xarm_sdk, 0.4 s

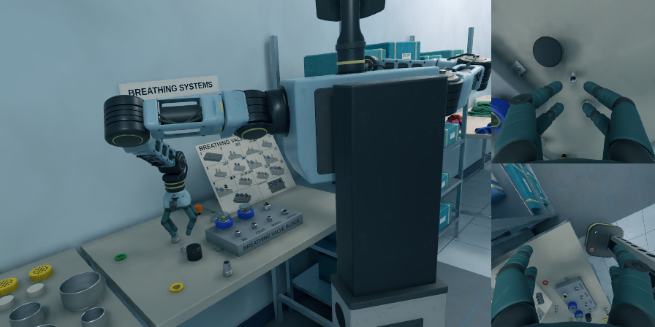R 434 -241 295, 0 0 -100, -99 -13 0, 112, tips 19 -66 131, 19 66 131, -19 66 131, -19 -66 131. L 302 455 69, 0 0 -100, 8 100 0, 29, tips 19 22 131, 19 -23 131, -19 -22 131, -19 22 131. Base. Camera -715 357 525, 96 -12 -25, -15 -99 -9
right.set_servo_cartesian([433.9, -241.2, 294.8, 180.0, 0.0, -82.6])
right.set_gripper_position(850)
right.move_thumb(18.6, -65.9, 131.1)
right.move_index(18.6, 65.7, 131.2)
right.move_middle(-18.6, 65.7, 131.2)
right.move_ring(-18.6, -65.7, 131.2)
left.set_servo_cartesian([301.9, 454.6, 69.4, 179.8, -0.2, 175.2])
left.set_gripper_position(222)
left.move_thumb(18.8, 22.5, 131.0)
left.move_index(18.6, -22.9, 131.3)
left.move_middle(-18.6, -22.2, 130.8)
left.move_ring(-18.6, 22.4, 131.0)
base.move(0.0, 0.0, 0.0)

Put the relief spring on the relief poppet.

right.set_servo_cartesian([433.9, -241.0, 294.8, 180.0, 0.0, -82.6])
left.set_servo_cartesian([303.1, 454.0, 35.3, 179.7, -0.2, 175.2])
left.move_index(18.6, -23.0, 131.3)
left.move_middle(-18.6, -22.2, 130.7)
left.move_ring(-18.6, 22.5, 130.9)
base.move(-0.1, -0.1, 0.0)
